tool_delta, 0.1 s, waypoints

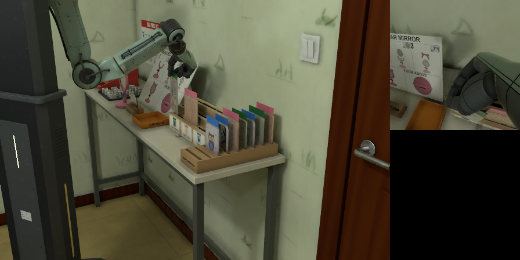R -87 386 1783, -46 77 45, 85 23 48, 0, tips 20 40 149, 26 52 139, 7 55 139, -13 49 80. Base. Camera 1472, 0 34 94, 100 1 0

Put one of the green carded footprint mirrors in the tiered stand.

R504508504508496488500t502521493i500492495m499493496r500500500 B500500500
